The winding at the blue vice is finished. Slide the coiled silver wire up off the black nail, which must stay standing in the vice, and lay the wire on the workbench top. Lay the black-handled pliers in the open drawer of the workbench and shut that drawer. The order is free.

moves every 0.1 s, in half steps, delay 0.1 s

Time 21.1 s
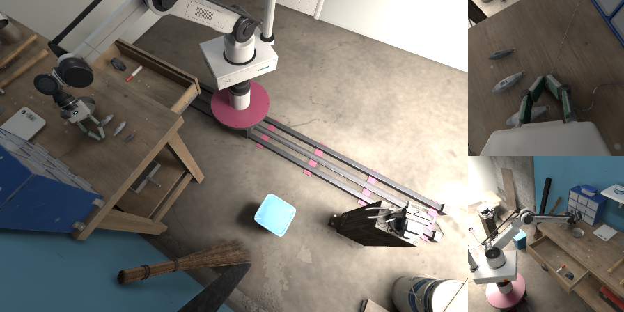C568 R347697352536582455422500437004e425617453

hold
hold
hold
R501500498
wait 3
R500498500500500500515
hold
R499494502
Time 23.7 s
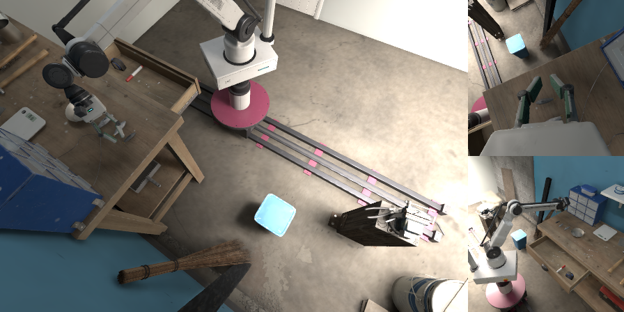C568 R387672337538582457425500434019e449598455

R660502467501494498500
R661504473500494500500
R663506480500494500500
R663508484500494500500
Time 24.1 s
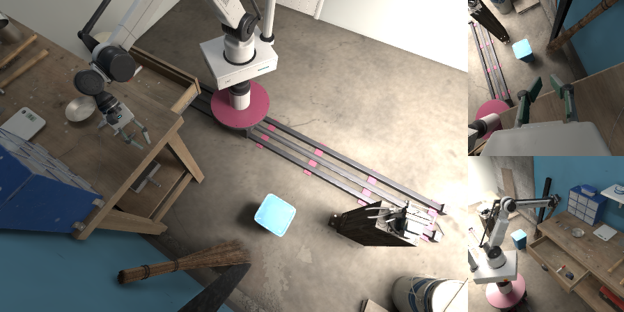C568 R413673331539582458427500432019e461592457

R664510491500494500500
R662512496500494500500
R662516503498494499500
R662518509501494498500
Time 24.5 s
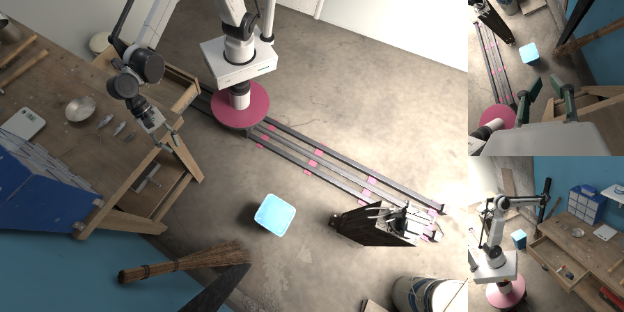C568 R440674329540582460429500429019e472587461

R662520517501494498500
R660522523501494498500
R658524529500494500500
R657526535500494500500
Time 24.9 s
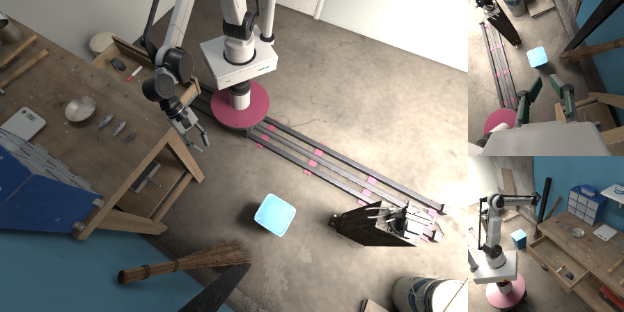C568 R467678331542582461432500427019e481583467

R655528540500494500500
R651530547501494498500
R636528547501494498500
R616526543
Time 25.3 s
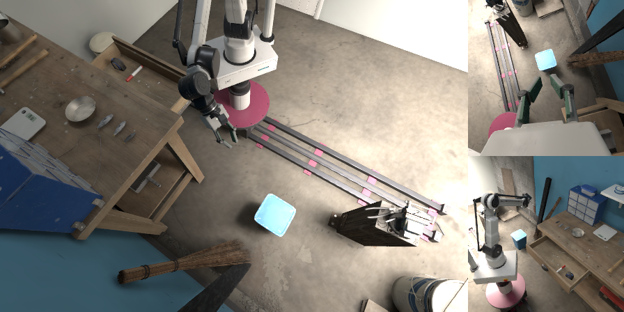C568 R493682337543582462434500425019e489580473

R586518534500496500500
R558512524
R531506514
hold
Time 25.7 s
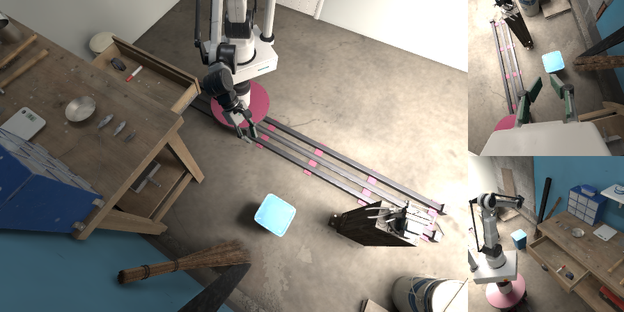C568 R510686343543582463435500424019e493579477

hold
hold
B501501501
B506504504
B514509510
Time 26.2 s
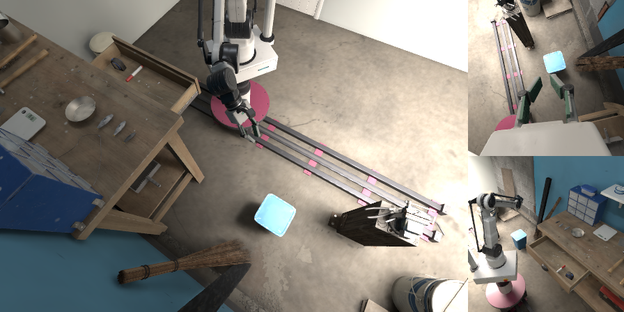C568 R512686344544582463436500423019e493578478

B525517517
B535523524
R502502499500500500500 B545528529
B551532534
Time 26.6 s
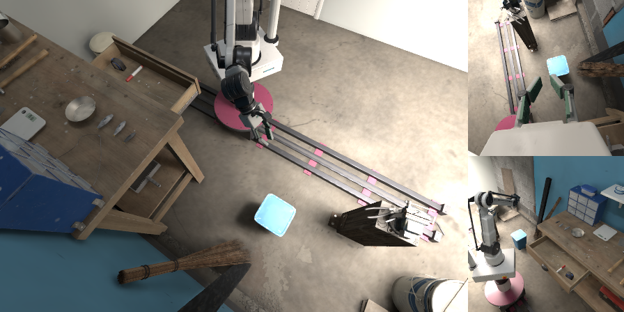C568 R528686339545582465439500421019e504578472

B556534537
B560532539
B561530539
B559529537
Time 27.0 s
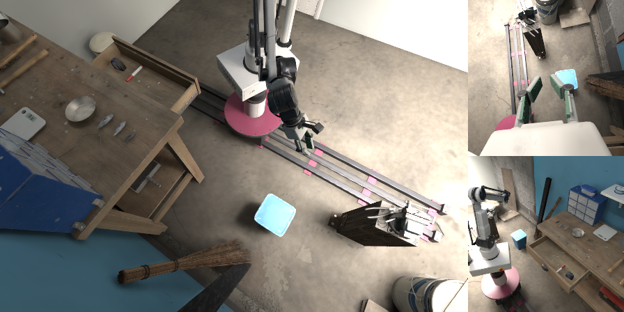C568 R561686330548582469446500416019e529579458

B554525534
B548520530
B539515525
B529510518
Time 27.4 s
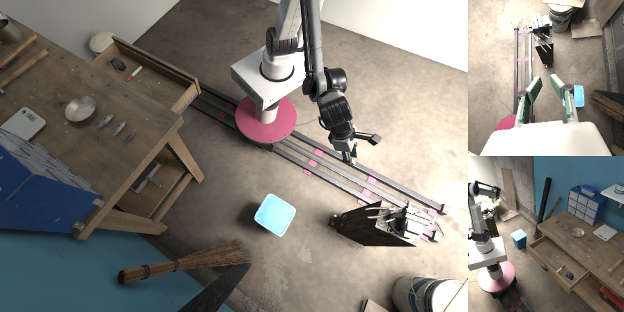C568 R604686320551582475456500410019e553579445

B517506510
hold
hold
hold
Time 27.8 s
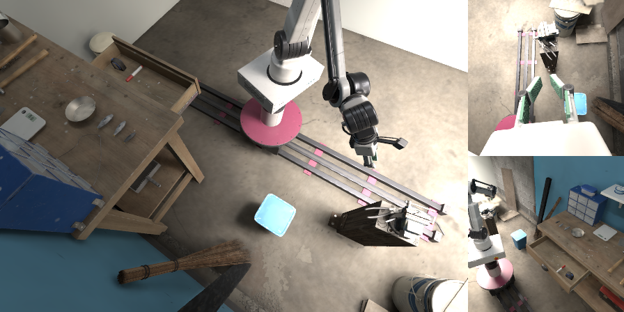C568 R617686318552582477459500409019e562579441

hold
R500500500
hold
hold
R506510495500498500500
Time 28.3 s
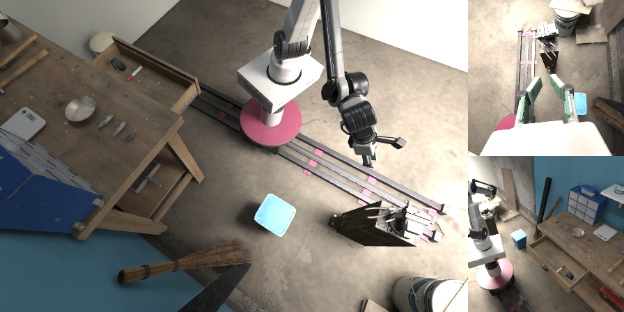C568 R616686318552582477459500409019e562579441

R516522490
R531546480500494500500
R546568472501490498500
R563592463499486498500
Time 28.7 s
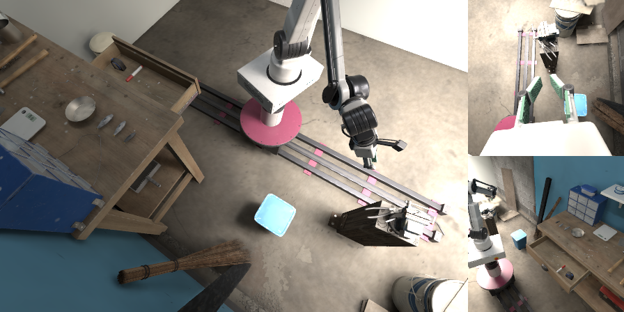C568 R618689316553582477461500408019e563579438

R576610454499484498500
R583620452499484498500
R588624451501482498500
R589626454501482498500
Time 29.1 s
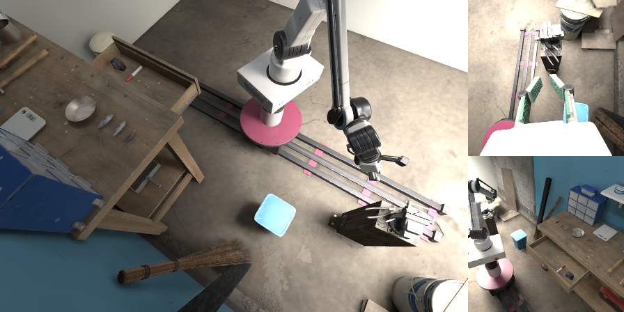C568 R630706309556581481468500405019e569587420

R592626457499482498500
R594626457499482498500
R596624460499482498497
R595624462499482498500
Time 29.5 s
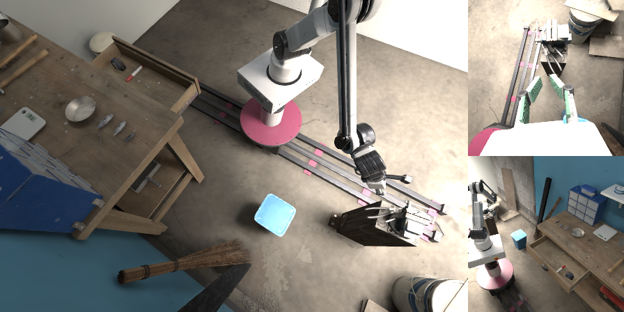C568 R645727302559580487478500402019e579601400

R594622466501484498500
R588620472501486498500
R578616476501488498500
R566612482
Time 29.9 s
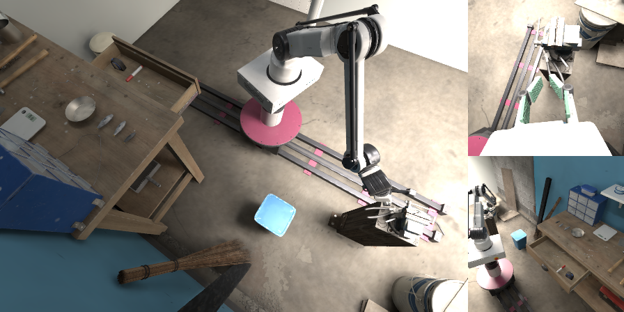C568 R661747296561579493488500401016e589619385

R556606488
R545598495498498499500
R537588496
R528572496
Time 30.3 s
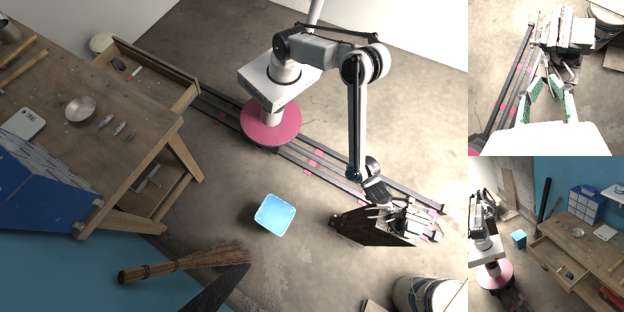C568 R671766293561579495492500400016e597635377

R521556498500500500500
R515534500
R506518500
hold
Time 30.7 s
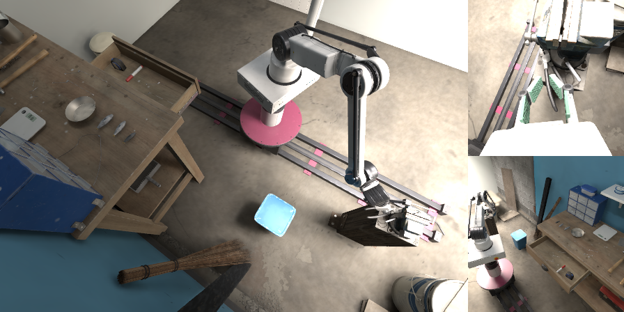C568 R675776293562579495492500400016e600644374

hold
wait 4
R498500501
hold
hold
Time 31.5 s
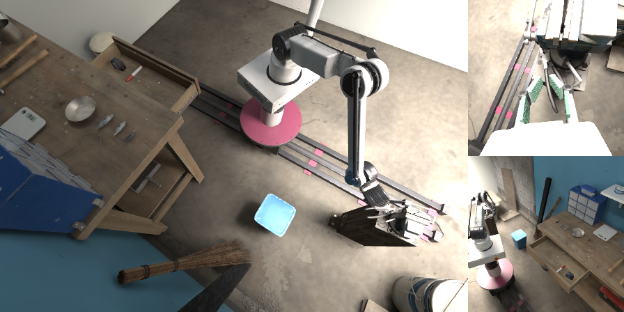C568 R675777293561579495492500400016e600645374

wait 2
R502506499
R506514500
R515528498
R521540498
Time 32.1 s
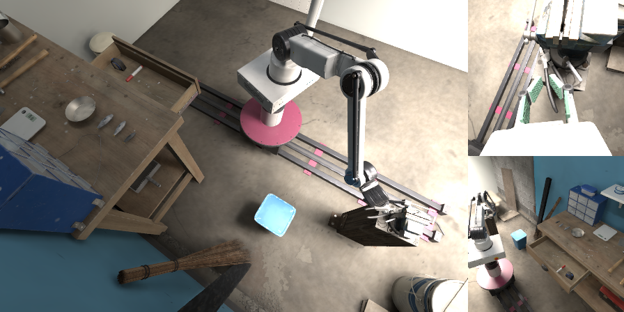C568 R675778293561579495492500400016e601646374

R524546497
R524546497
R520540498
R517532499
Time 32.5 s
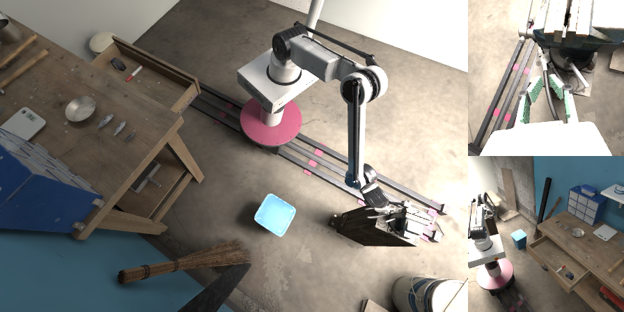C568 R679784292562579495492500400016e603652372

R513522500
R508514500
R504508499
hold
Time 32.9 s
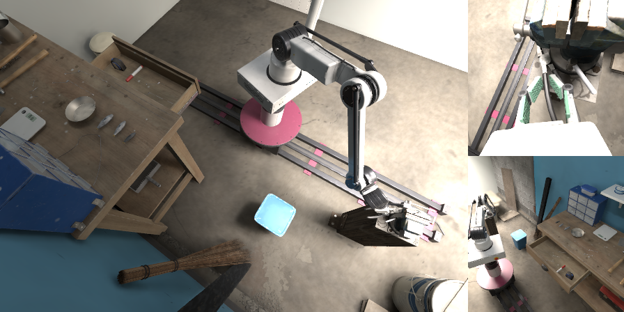C568 R681789292562579495492500400016e605656372

hold
R502502501500500500492
R502502499500500500492
R502500499500500500492
R500494500500500500487
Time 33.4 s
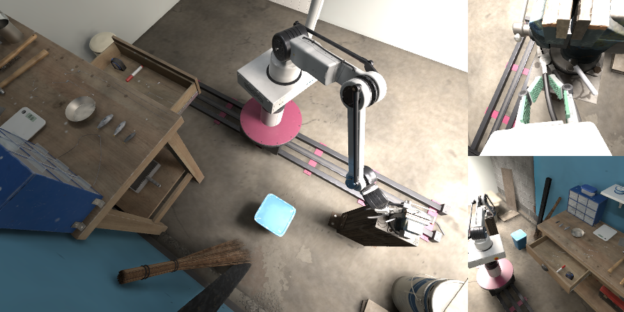C568 R682789292562579495492500400014e605657372

R496488501
R484480504
R466476509
R448478512
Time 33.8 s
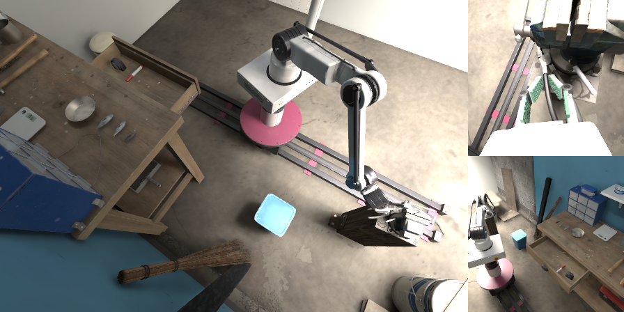C568 R681788292561579495492500400012e605655372

R433474515
R426468515
R426452517
R433434515
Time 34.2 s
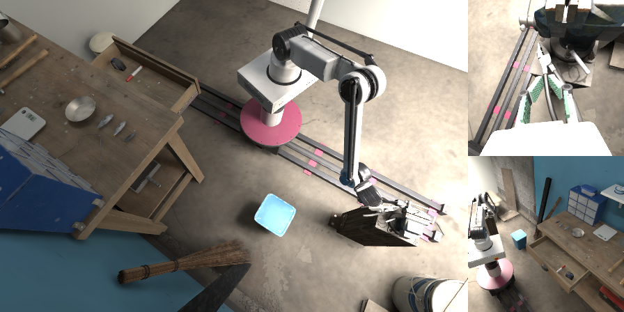C568 R671784295562579495492500400012e600649372

R435418514
R442408514
R450416512
R462430509
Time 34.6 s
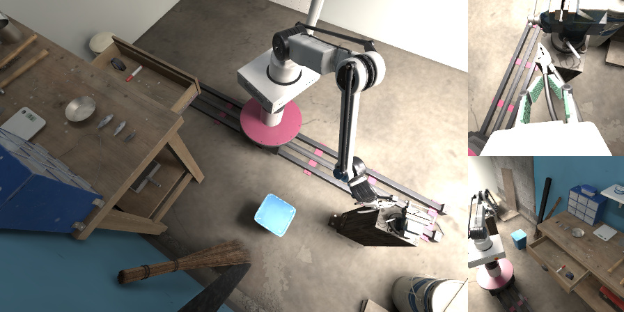C568 R660772297561579495492500400012e593636375

R475454505
R487474502
hold
R498496499
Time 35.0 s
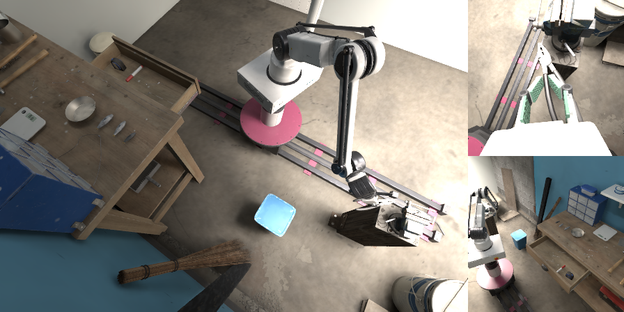C568 R655763298561579495492500400012e589628379

hold
hold
R490494497498502499500
R477488493496506501500
R454478486494512500500
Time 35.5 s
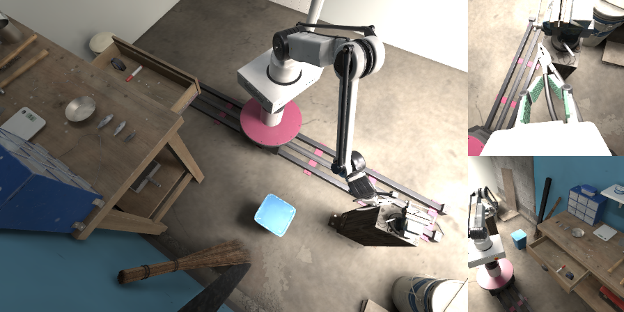C568 R654762298561579494491500400012e589627379

R433466480489518501500
R404452471487526500500
R379440466487534502500
R350428463489542503500
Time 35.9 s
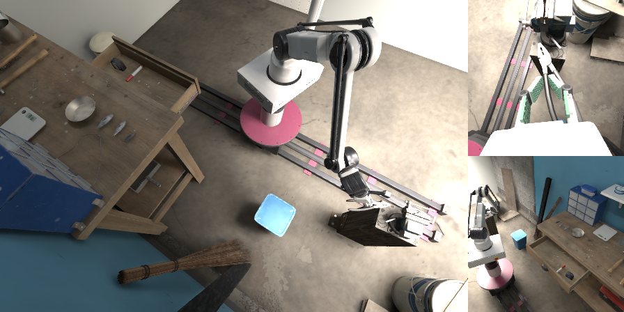C568 R643756294560578483481494402012e584622381

R329418463489548503500
R316412468491552503500
R309408474493554504500
R307408482495554503500
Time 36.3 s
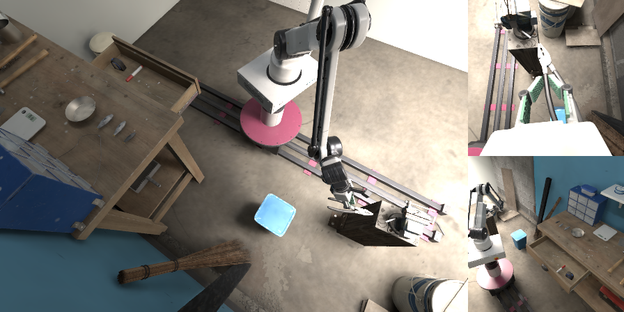C568 R615743289551578464455488411012e571609389

R307406490498554501500
R306406498498554499500
R306404506500556500500
R307404515500556500500
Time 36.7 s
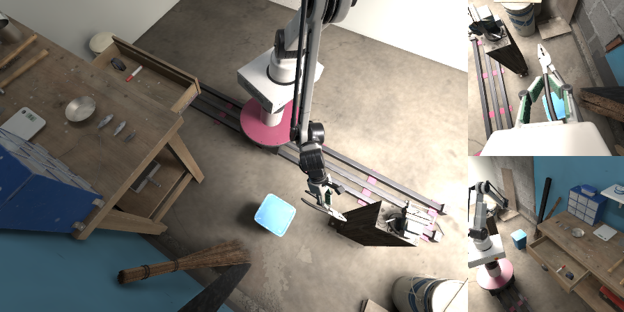C568 R583728287537578449431487429012e559597402

R307404523500556500500
R311404533500556500500
R311402539500558500500
R314402549500558500500
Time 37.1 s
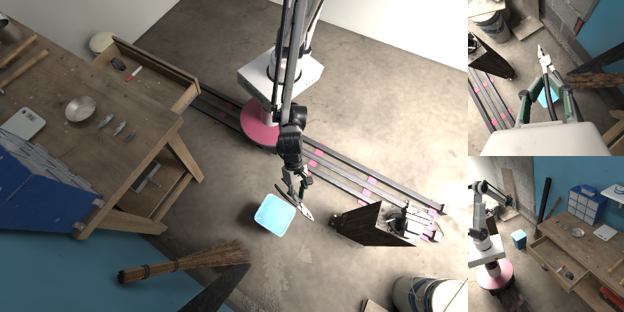C568 R551712291520578441412488454012e551587418

R316402557498558501500
R319400567498558501500
R323400574499560502500
R327400584500560500500
